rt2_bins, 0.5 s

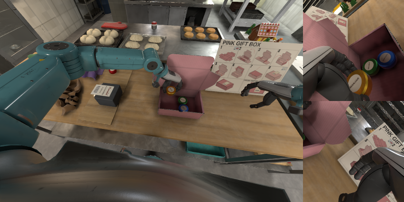R 453 -359 173, 8 3 -100, 94 34 9, 44, tips 15 17 124, 21 76 125, 4 76 125. L 496 -24 110, 1 -3 -100, -40 92 -3, 51, tips 15 -12 124, 21 -78 125, 4 -78 126. Base. Camera 124 13 541, 54 11 -83, 19 -98 0

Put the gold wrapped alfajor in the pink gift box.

0 128 128 128 128 128 128 138 128 128 128 128 128 128 128 128 128 129 124 127 128 128 126 160 128 128 128 128 128 128 128 128 128 128 128 128
